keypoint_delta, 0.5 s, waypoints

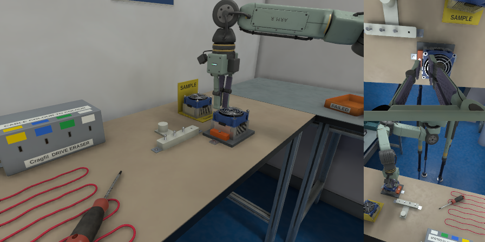R 119 209 633, 1 100 0, 67 0 74, 18. Base. Camera 1128, 0 40 92, 100 -1 0

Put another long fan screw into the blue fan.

R396527490497501503500501500 B500500500
